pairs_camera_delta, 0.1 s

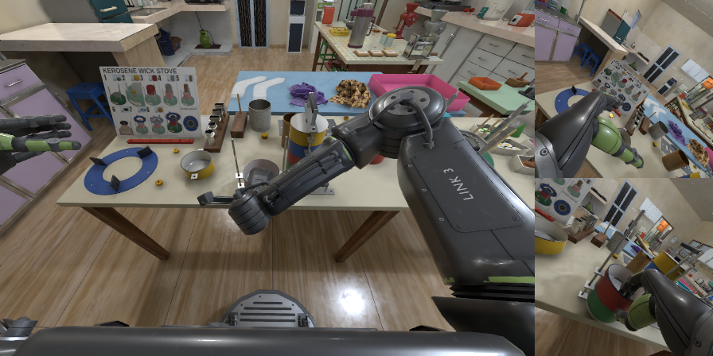R -27 35 551, 2 36 93, 14 -92 35, 23, tips 15 29 124, 24 67 125, 6 67 125, -10 41 58, -22 40 53. L -372 -84 327, 66 -31 68, 73 50 -47, 96, tips 15 12 123, 21 -106 124, 4 -106 125, -13 -107 122, -28 -104 102. Base. Camera 542, 0 -65 -76

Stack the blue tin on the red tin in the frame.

R: position x=+0 y=+0 z=+0 grip=+4 thumb thumb_x=+0 thumb_y=-3 thumb_z=+0 index index_x=-1 index_y=+1 index_z=+1 middle middle_x=+0 middle_y=+1 middle_z=+0 ring ring_x=+0 ring_y=-1 ring_z=+4 little little_x=+0 little_y=-1 little_z=+4 | L: position x=+0 y=+0 z=+0 rotation rx=+0.1 ry=-0.1 rz=+0.1 | base forward=+0 left=+0 turn_left=+0.0
